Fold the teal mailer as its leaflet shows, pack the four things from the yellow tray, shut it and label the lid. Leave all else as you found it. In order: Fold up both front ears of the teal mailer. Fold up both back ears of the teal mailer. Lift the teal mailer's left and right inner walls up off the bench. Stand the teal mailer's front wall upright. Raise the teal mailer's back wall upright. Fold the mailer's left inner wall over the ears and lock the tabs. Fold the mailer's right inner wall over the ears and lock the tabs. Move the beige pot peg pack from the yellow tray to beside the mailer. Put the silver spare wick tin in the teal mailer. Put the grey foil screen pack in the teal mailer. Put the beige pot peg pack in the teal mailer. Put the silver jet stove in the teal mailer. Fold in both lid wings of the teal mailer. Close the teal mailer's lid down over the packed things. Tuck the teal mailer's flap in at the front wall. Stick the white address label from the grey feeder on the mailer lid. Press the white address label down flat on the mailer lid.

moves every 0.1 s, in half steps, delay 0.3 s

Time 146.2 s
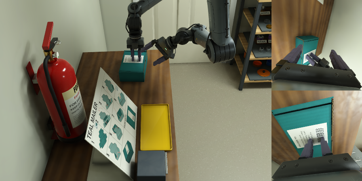C541 R480736599498599483600500490028e543647653 L497711569419559508442419505094e569654493

Re460468515
Re461466514
Re460466511
R513492500500500500540e474470520
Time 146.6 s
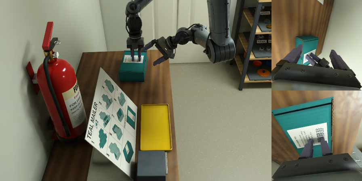C541 R480736599498599483600500490028e534641658 L497711569419559508442419505094e569654493

R538460501500500500540e500480542
R548434515498500499540
R538432543498500499540
R522438568501500498540
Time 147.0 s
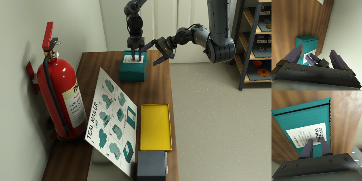C541 R483734599498599483600500490028e527634662 L497711568419559508442419506094e569654493

R514444579501500498540
R509450580500500500540e522458569
R507456575e518456562
R506464560
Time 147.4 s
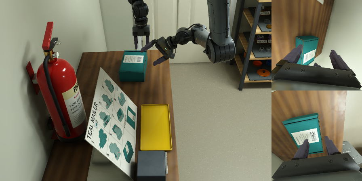C541 R490719609498598483599500490061e532629677 L497711569419559508442419505094e569654493

R504478537
R502490518
R500498506
hold
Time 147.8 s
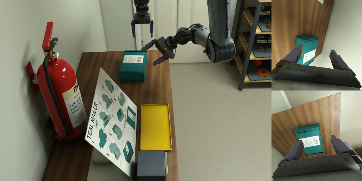C541 R492711624498598483599500490094e536621690 L497711569419559508442419505094e569654493

hold
hold
hold
hold
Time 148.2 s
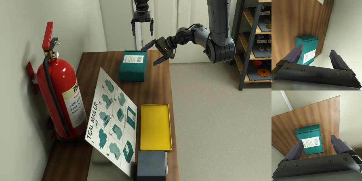C541 R492710625498598483599500490094e537620692 L497711569419559508442419506094e569654493

hold
hold
hold
hold
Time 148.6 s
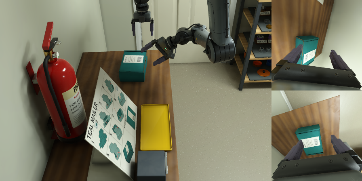C541 R492710625498598483599500490094e537620692 L497711569419559508442419506094e569654493

hold
hold
hold
hold
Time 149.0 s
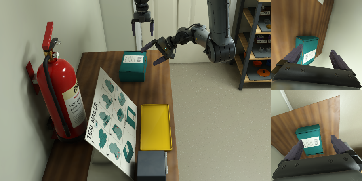C541 R492710625498598483599500490094e537620692 L497711569419559508442419505094e569654493

done
